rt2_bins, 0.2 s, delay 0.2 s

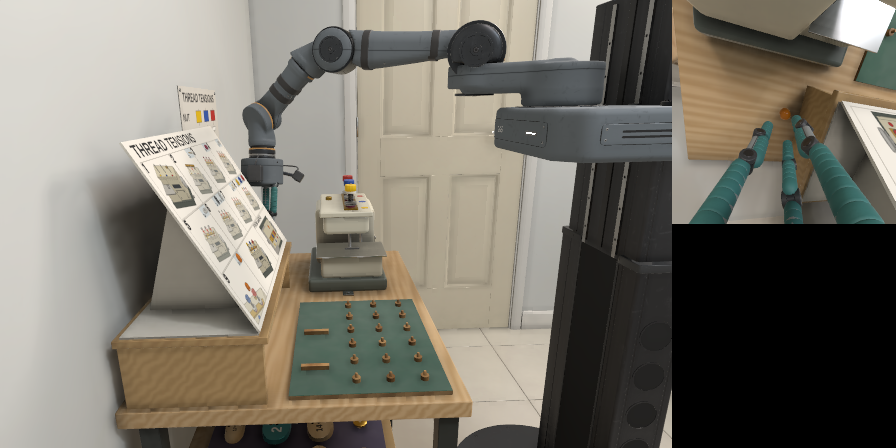R 660 -184 96, 4 19 -98, -81 58 8, 35. Base. Camera 499 831 413, -2 -96 -26, -100 3 -2

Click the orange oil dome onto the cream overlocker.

0 128 130 119 128 128 128 184 128 128 128
